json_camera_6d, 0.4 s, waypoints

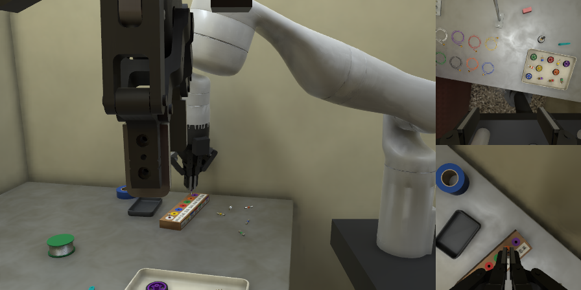R -64 81 953, -6 93 35, 87 -12 47, 4. L -34 3 247, 0 97 23, 1 -23 97, 85. Camera 368, 0 -97 -23
{"right": {"position": [-0.064, 0.081, 0.953], "rotation": [-0.485, -0.335, 0.808, 0.873, -0.121, 0.473], "gripper": 0.004}, "left": {"position": [-0.034, 0.003, 0.247], "rotation": [-1.000, -0.001, 0.015, 0.015, -0.235, 0.972], "gripper": 0.085}}

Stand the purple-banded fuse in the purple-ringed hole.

{"right": {"position": [-0.057, 0.083, 0.973], "rotation": [-0.485, -0.336, 0.807, 0.872, -0.119, 0.474], "gripper": 0.001}, "left": {"position": [-0.034, 0.003, 0.247], "rotation": [-1.000, -0.001, 0.015, 0.015, -0.235, 0.972], "gripper": 0.085}}
